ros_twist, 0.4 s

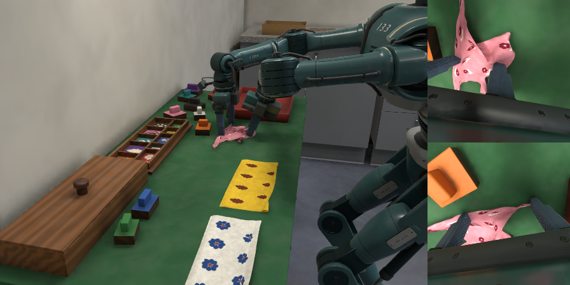R 544 -37 14, -8 1 -100, -7 -100 0, 104. L 458 4 15, 33 0 -94, -94 -1 -33, 0. Base. Camera 275 1178 490, 23 -89 -40, -97 -25 0

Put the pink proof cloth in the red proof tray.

right_twist: {linear: {x: 0.000, y: 0.000, z: 0.000}, angular: {x: 0.00, y: 0.00, z: 0.00}}
right_gripper: {position: 0.104}
left_twist: {linear: {x: -0.003, y: -0.001, z: -0.016}, angular: {x: 0.00, y: 0.00, z: 0.00}}
left_gripper: {position: 0.003}
cmd_vel: {linear: {x: 0.000, y: 0.000}, angular: {z: 0.000}}
